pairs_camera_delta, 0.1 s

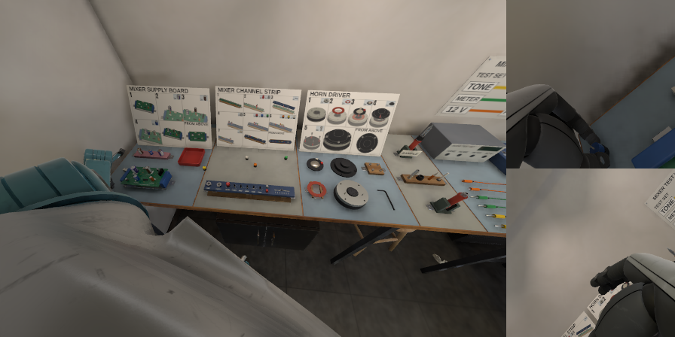R 478 60 200, -82 -50 29, 57 -64 51, 96, tips 15 -12 123, 21 106 124, 4 106 125. L -620 76 722, -2 63 78, 100 4 -1, 2, tips 15 -35 124, 16 -60 125, 7 -44 72. Base. Head 35 50. Camera 640, 0 -64 -77

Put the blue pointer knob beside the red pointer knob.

R: position x=+0 y=+0 z=+0 | L: position x=+38 y=-22 z=-28 rotation rx=+2.5 ry=+2.4 rz=+9.1 grip=-2 thumb thumb_x=+1 thumb_y=-9 thumb_z=-2 index index_x=+1 index_y=+8 index_z=-2 middle middle_x=+0 middle_y=+0 middle_z=-3 | base forward=+0 left=+0 turn_left=+0.0 | head pan=+0.1 tilt=+0.0
